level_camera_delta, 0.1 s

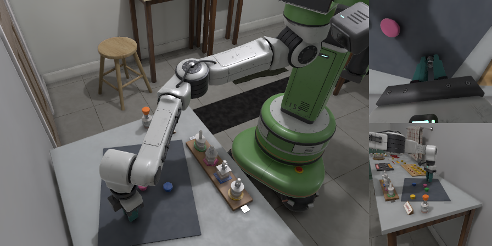R -153 778 415, 0 100 0, 65 0 -76, 19. Base. Camera 802, 0 70 71, 100 -1 0

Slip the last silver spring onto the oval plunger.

R500500500500500500493
